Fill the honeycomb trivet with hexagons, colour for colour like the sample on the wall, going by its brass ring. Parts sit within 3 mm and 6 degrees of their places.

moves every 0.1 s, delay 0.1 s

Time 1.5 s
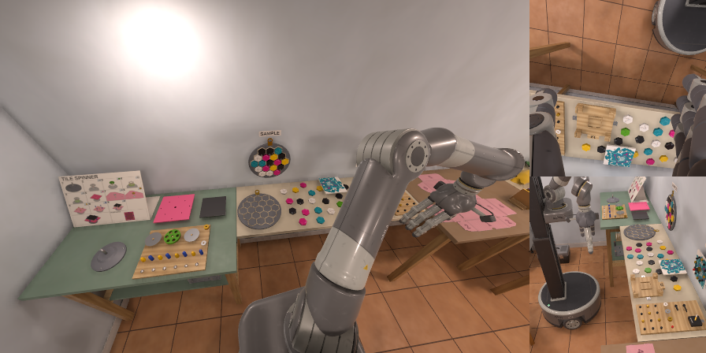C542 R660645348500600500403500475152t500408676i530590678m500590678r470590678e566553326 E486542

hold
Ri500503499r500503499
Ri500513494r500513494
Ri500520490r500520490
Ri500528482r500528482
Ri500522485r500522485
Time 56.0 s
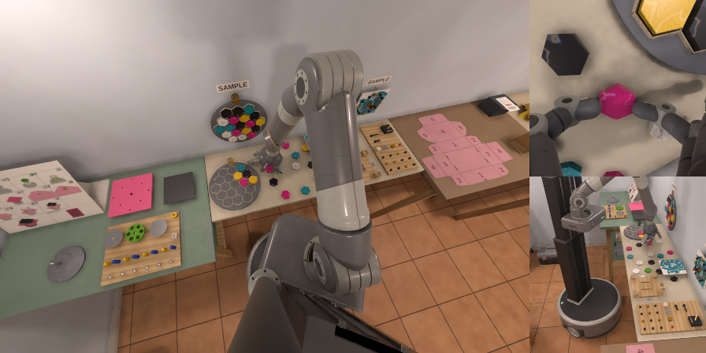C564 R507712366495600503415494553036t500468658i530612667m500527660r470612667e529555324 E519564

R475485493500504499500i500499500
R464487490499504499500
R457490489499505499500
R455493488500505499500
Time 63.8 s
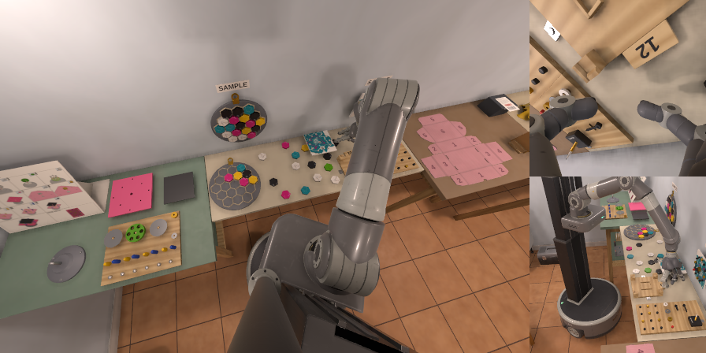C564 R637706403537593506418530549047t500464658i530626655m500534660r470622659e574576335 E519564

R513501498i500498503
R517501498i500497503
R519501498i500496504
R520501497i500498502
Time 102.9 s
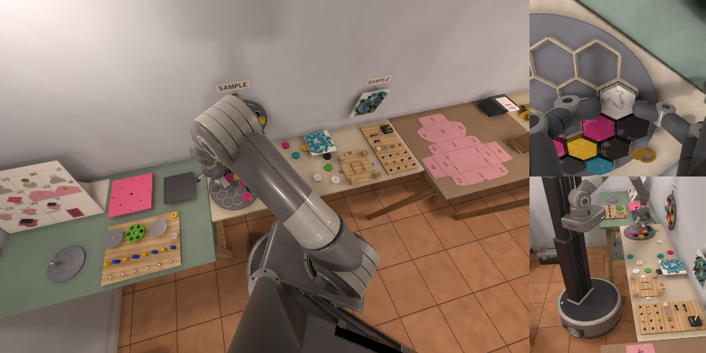C564 R440712348499600502431498572037t500468658i530610668m500528660r470617664e485564304 E519564

R517492506500494500500i500507495m500505500r500504497
R527493510500491500500i500510492r500506495e517489508
R536494514500489500500i500511491r500506495e522489512
R542496517500488500500i500508493r500505496e528490516
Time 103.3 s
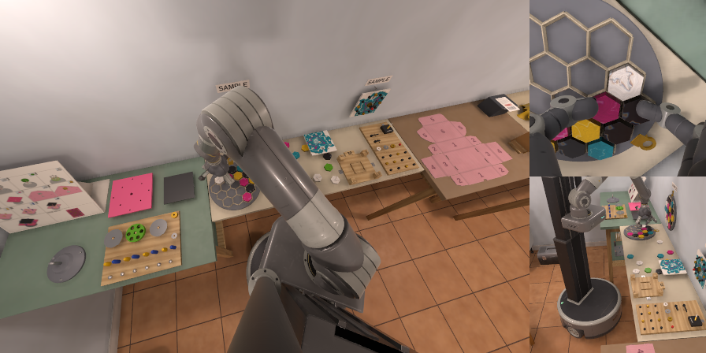C564 R449709351498600502423497564046t500464658i530617663m500533660r470620661e492560308 E519564

R547497518499488500500i500505496r500503497e531491518
R549498519499488500500i500503498
R548498519500489500500i500502499r500503497
R548499519500489500500
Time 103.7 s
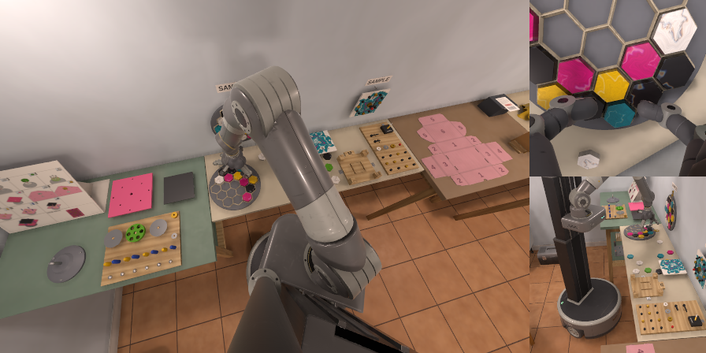C564 R470707360498600501412497548047t500464658i530624657m500534660r470621660e507556315 E519564

R548499519500488500500
R548500519500488500500
R548501518500489500500
R548501519500489500500
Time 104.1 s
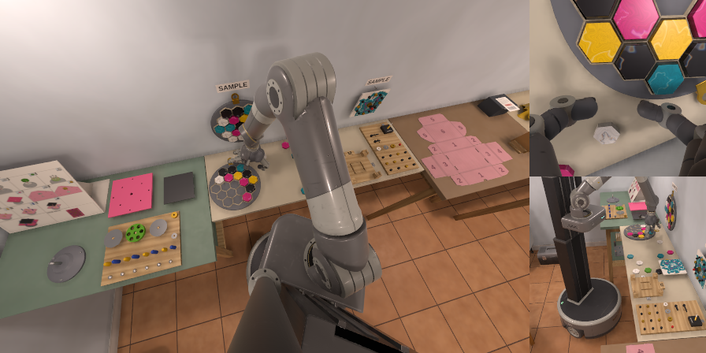C564 R491707368497600501405497531047t500464658i530624657m500534660r470622659e522555322 E519564

R548501519500488500500
R548502519500489499500
R547502518500489499500
R548503518500488500500
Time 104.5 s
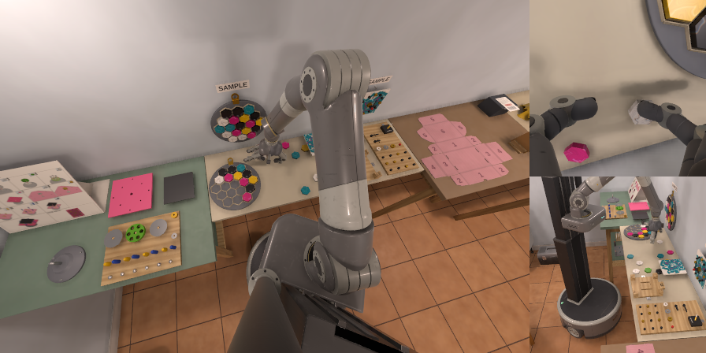C564 R512708377497600501401497514047t500464658i530624657m500534660r470622659e538556327 E519564

R548504519500488500500
R548505519500489500500
R546507518500489500500
R540508515500489500500
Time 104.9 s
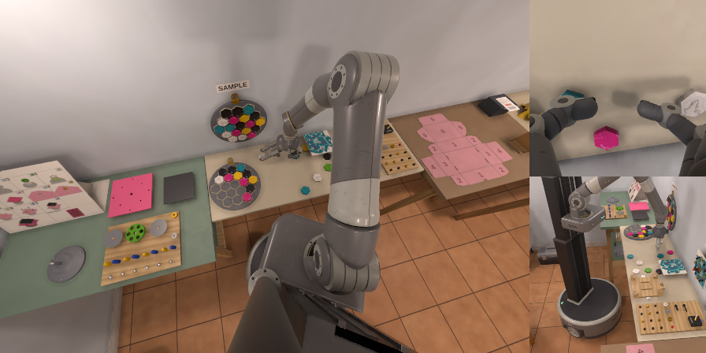C564 R533710385497600500400497495047t500464658i530624657m500534660r470622659e554561331 E519564

R530508512500489500500
R518508507500491500500
R509507504501494500500
R504504502501497500500
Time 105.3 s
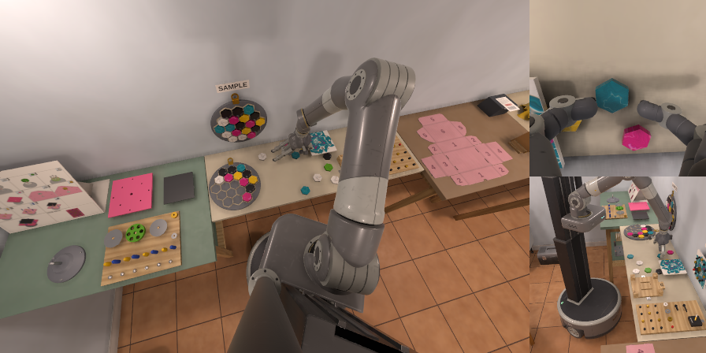C564 R545714389497600499402497480047t500464658i530624657m500534660r470622659e562566333 E519564

hold
hold
hold
R499504498500500499500t500504500m500495500r500503498
